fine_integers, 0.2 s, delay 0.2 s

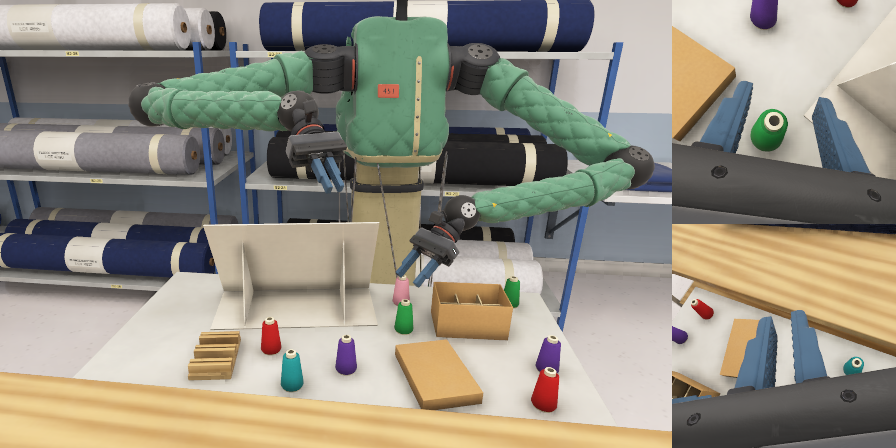R 774 -225 410, 74 35 -58, 43 -90 -1, 14. L 653 -40 148, 43 -66 -62, -84 -55 0, 50. Base. Camera 1626 -235 653, -93 2 -36, 2 100 0
77424,-22493,40963,-25541,-5745,-13236,1377,65291,-3981,14823,22046,-11948,10615,5013,0,0,0

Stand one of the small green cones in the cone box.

77426,-22496,40968,-25542,-5744,-13234,1377,65465,-4202,11678,22048,-11951,10615,5013,-1,0,2
